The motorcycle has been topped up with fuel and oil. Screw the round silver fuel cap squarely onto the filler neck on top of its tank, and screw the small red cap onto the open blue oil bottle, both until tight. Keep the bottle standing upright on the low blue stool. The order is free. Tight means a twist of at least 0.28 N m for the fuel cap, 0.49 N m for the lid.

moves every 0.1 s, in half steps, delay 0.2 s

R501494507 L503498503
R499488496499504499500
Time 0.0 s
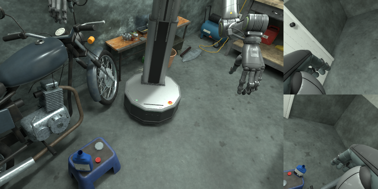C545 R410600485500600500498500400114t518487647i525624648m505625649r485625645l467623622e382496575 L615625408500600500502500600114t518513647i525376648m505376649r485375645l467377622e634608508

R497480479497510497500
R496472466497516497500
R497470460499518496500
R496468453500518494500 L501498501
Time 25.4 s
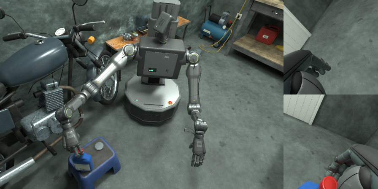C545 R425766387516598488535483408031t518532648i528580649m507581648r488551567l474550561e422739494 L616805408500600500502500600114t518513647i525376648m505376649r485375645l467377622e634788508

R500500494515500505500
R502502496518500505500t503522493i498489497
R501502499515500505500
R503498500510500505500m500492497
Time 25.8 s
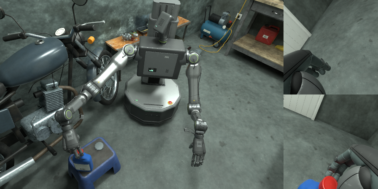C545 R425767386514599497536493407031t518532648i528580649m507581648r488551567l474550561e426735489 L616805408500600500502500600114t518513647i525376648m505376649r485375645l467377622e634788508

Rt503519495m500492498
R501496501t502519495
hold
hold
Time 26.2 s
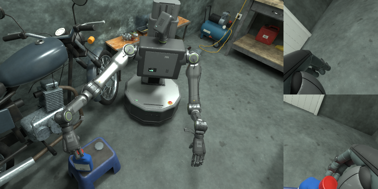C545 R425767386512599502536497407031t518532647i528581649m507581648r488551567l474550561e428732487 L616805408500600500502500600114t518513647i525376648m505376649r485375645l467377622e634788508

R501504501503500500500
R501510501506500500500
R501514501
R501512501503504503500
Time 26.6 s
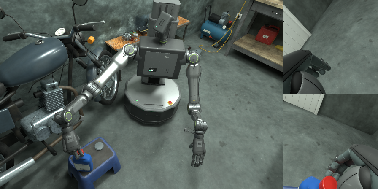C545 R425769386512599504536499407031t518532647i528581649m507581649r488551567l474550561e428732486 L616805408500600500502500600114t518513647i525376648m505376649r485375645l467377622e634788508

R501506501501518501500
R503506503501538501500t502523494i498487497m500490497
R501506504500558500500t503526492i498486496m500489496
R501506504500570500500t504529490i498484495m500488495
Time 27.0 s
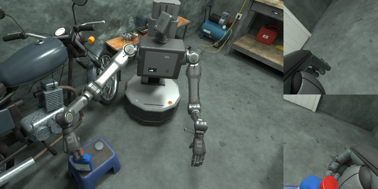C545 R425769386511599503526500403031t518532648i528580649m507581648r488551567l474550561e428735488 L616805408500600500502500600114t518513647i525376648m505376649r485375645l467377622e634788508

R501506504500578500500
R501506504500584500500i498485496
R504506504500588500500
R504506504500592500500
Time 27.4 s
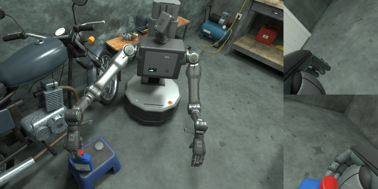C545 R425769386512599498480500402030t518532647i528580649m507581648r488551567l474550561e429745492 L616805408500600500502500600114t518513647i525376648m505376649r485375645l467377622e634788508

R503506503501596501500
R503506503501598501500
R504506502501598501500
R503506503501598501500
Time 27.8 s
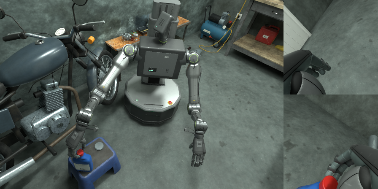C545 R425769386509599491429500430030t518532647i528580649m507581648r488551567l474550561e439750489 L616805408500600500502500600114t518513647i525376648m505376649r485375645l467377622e634788508

R504504502503598500500
R504504502503594500500
R504504502503588503500
R503504503503576503500
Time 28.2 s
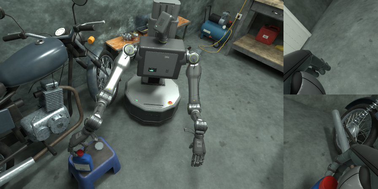C545 R425769386503599487401501483030t518532647i528580649m507581648r488551567l474550561e452744479 L616805408500600500502500600114t518513647i525376648m505376649r485375645l467377622e634788508

R503504503501560501500
R503504503501536501500
R501504504
R501504504501506499500
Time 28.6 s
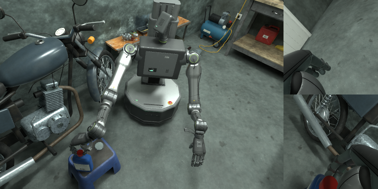C545 R426769386497599488402500522030t518532647i528580649m507581648r488551567l474550561e461732471 L616805408500600500502500600114t518513647i525376648m505376649r485375645l467377622e634788508

hold
R500504503
hold
hold
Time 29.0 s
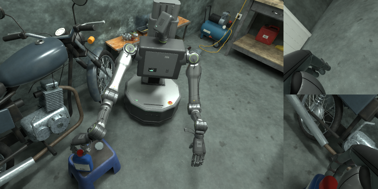C545 R426769386497599488403500524030t518532647i528580649m507581648r488551567l474550561e461730471 L616805408500600500502500600114t518513647i525376648m505376649r485375645l467377622e634788508

R500502503t503520494i498489497m500491497
R501500504t501506499i499497500m500497500
R501498504500500500500t500499500i500501500m500501500
R500498503
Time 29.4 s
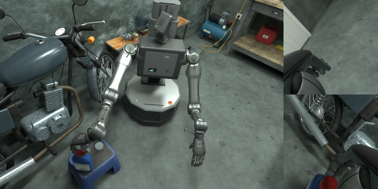C545 R426769386497599488403500524031t518532647i528581649m508581648r488551567l474550561e461730471 L616805408500600500502500600114t518513647i525376648m505376649r485375645l467377622e634788508

R500496503500496500500i500501500
R500496503500490500500t500500499m500501500
R500496503500470500500t500497500i500503500m500503500
R500496503500450500500t500493500i500506500m500506500r500499502l500499502
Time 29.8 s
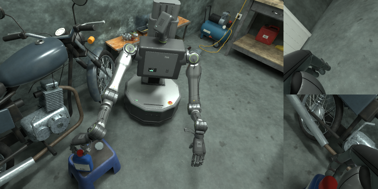C545 R426769386497599489402500522035t518530647i528583649m507583648r488551567l474550561e461731471 L616805408500600500502500600114t518513647i525376648m505376649r485375645l467377622e634788508

R497498503500426500500m500506501r500499505l501498506
R497498503500410500500t500497501i500502500m500503501r500496506l500499505
R497498503499398499500m500500501r500498507l500499502
R497496503499390499500m500498500r500500504l500500502
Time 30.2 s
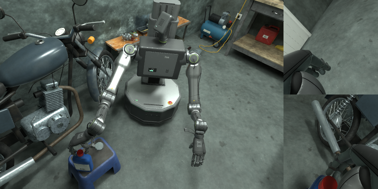C545 R426769386502599489402500481047t518523648i528588649m507589649r488549572l474548565e452744479 L616805408500600500502500600114t518513647i525376648m505376649r485375645l467377622e634788508

R499496501499386499500r500501504
R499496501499388499500l501500502
R499496501497396497500r500500502l500500502
R497494500497404497500r500499502l500500502
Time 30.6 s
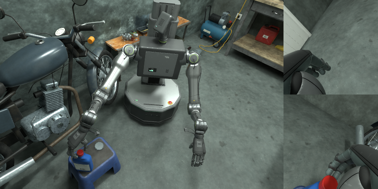C545 R426769386508599494437501422046t518524648i528588649m507587649r488549577l474548568e437749489 L616805408500600500502500600114t518513647i525376648m505376649r485375645l467377622e634788508

R497496500497410497500t500502500i500499500m500499500l501499503
R499494499497418497500t500505500i500496500m500496500l501499502
R499494499497428497500t500508500i500492500m500493500
R500494500497452497500t500510500i500490500m500490500
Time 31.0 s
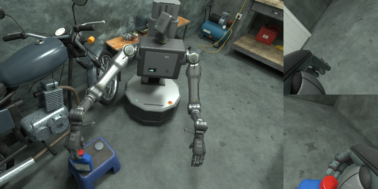C545 R425769386511599500491501400042t518526648i528586649m507586649r488548579l475547571e429744492 L616805408500600500502500600114t518513647i525376648m505376649r485375645l467377622e634788508

Rt500505500m500501500
R501496501499494499500t500505498i499499499m500499499r500500499
R500498500t501517495i498494498m500493497r500501497l500500498
R500498500500500500500t502523493i498489497m500488496r500500496l501500497
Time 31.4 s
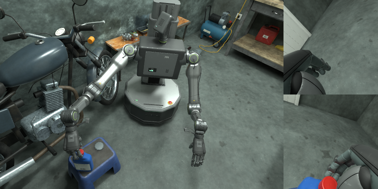C545 R425769386512599502512500401034t518530649i529581650m507583649r488548579l475547571e427739490 L615805408500600500502500600114t518513647i525376648m505376649r485375645l467377622e634788508

Ri499488497r500500496
R501498501500502500500t501522494i499487497m499488496r500500497l501501497
R501498501500504500500t501523493r500500497l501501497
R501500501500518500500t501524493r500500497l500501497
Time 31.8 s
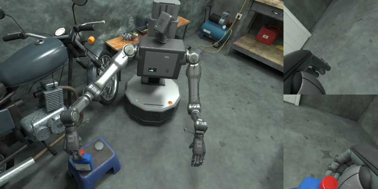C545 R425769386512599502512500401031t518532648i529581649m507581649r489548574l475547567e428739490 L616805408500600500502500600114t518513647i525376648m505376649r485375645l467377622e634788508

R500500503500538500500m500488496r500501497l500500497
R501500504500558500500t503526491i497487496m500487495r500501497l500500497
R501502504500574500500t504529490i497485496m500485495r499501497l500501497
R503502503500584500500t504531489i497484495m500485494r499501497
